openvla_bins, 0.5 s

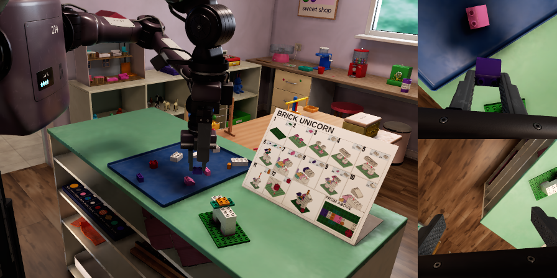R -7 4 684, -5 92 38, 4 -38 92, 110. L -37 90 1183, -5 92 39, 100 1 8, 30. Base. Camera 644, 5 -92 -38

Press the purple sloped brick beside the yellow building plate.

128 128 127 128 128 128 255 168 160 55 130 92 113 1 128 128 128
